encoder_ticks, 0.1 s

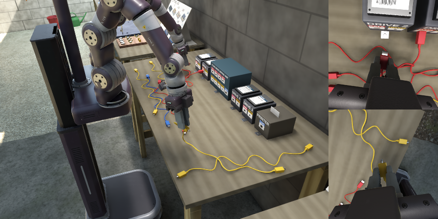R joints 42 -2 28 122 -9 23 25, 282 -404 164, 9 -16 -98, -85 -53 1, 16. L joints 15 40 20 83 16 22 -36, 556 301 71, 29 -3 -96, -11 -99 0, 16. Torso joints 734. Base. Camera 29 -1123 732, 21 81 -55, 96 -29 -6
2522,2024,2368,3430,1943,2308,2329,16,2223,2500,2273,2996,2230,2301,1638,16,734,0,0,2048

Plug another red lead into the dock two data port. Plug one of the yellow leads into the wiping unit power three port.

2400,2008,2382,3442,1912,2295,2430,0,2222,2552,2252,2953,2181,2303,1728,0,734,0,0,2048
